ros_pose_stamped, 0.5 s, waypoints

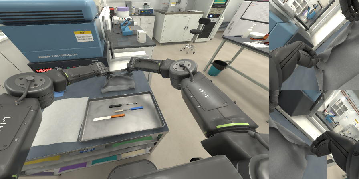R 755 -90 66, 23 1 -97, 97 5 23, 0, tips 13 38 103, 17 48 105, 3 46 104, -10 43 102, -23 45 92. L 742 81 60, 22 -1 -97, -97 5 -23, 0, tips 14 -36 102, 18 -48 105, 3 -48 104, -11 -45 102, -23 -46 92. Base. Camera 134 -15 507, 68 -13 -72, -19 -98 0
right_pose: {position: {x: 0.7549, y: -0.0898, z: 0.0660}, orientation: {x: 0.684, y: 0.721, z: 0.082, w: 0.080}}
right_gripper: {position: 0.0000}
right_thumb: {thumb_x: 0.0126, thumb_y: 0.0377, thumb_z: 0.1026}
right_index: {index_x: 0.0173, index_y: 0.0482, index_z: 0.1049}
right_middle: {middle_x: 0.0034, middle_y: 0.0456, middle_z: 0.1041}
right_ring: {ring_x: -0.0100, ring_y: 0.0433, ring_z: 0.1024}
right_little: {little_x: -0.0234, little_y: 0.0446, little_z: 0.0920}
left_pose: {position: {x: 0.7424, y: 0.0807, z: 0.0605}, orientation: {x: -0.683, y: 0.722, z: -0.081, w: 0.079}}
left_gripper: {position: 0.0000}
left_thumb: {thumb_x: 0.0137, thumb_y: -0.0365, thumb_z: 0.1023}
left_index: {index_x: 0.0180, index_y: -0.0484, index_z: 0.1048}
left_middle: {middle_x: 0.0035, middle_y: -0.0476, middle_z: 0.1040}
left_ring: {ring_x: -0.0109, ring_y: -0.0445, ring_z: 0.1018}
left_little: {little_x: -0.0233, little_y: -0.0460, little_z: 0.0920}
base: {forward: 0.0000, left: 0.0000, turn_left: 0.000}

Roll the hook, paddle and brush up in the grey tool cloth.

right_pose: {position: {x: 0.7210, y: -0.0910, z: 0.0995}, orientation: {x: 0.680, y: 0.721, z: 0.094, w: 0.090}}
right_thumb: {thumb_x: 0.0138, thumb_y: 0.0439, thumb_z: 0.1001}
right_index: {index_x: 0.0174, index_y: 0.0430, index_z: 0.1031}
right_middle: {middle_x: 0.0035, middle_y: 0.0458, middle_z: 0.1038}
right_ring: {ring_x: -0.0101, ring_y: 0.0442, ring_z: 0.1024}
right_little: {little_x: -0.0234, little_y: 0.0445, little_z: 0.0920}
left_pose: {position: {x: 0.7098, y: 0.0826, z: 0.0881}, orientation: {x: -0.682, y: 0.722, z: -0.083, w: 0.081}}
left_thumb: {thumb_x: 0.0136, thumb_y: -0.0417, thumb_z: 0.1002}
left_index: {index_x: 0.0173, index_y: -0.0443, index_z: 0.1027}
left_middle: {middle_x: 0.0035, middle_y: -0.0467, middle_z: 0.1036}
left_ring: {ring_x: -0.0109, ring_y: -0.0444, ring_z: 0.1018}
left_little: {little_x: -0.0233, little_y: -0.0459, little_z: 0.0921}
base: {forward: 0.0001, left: 0.0000, turn_left: 0.000}
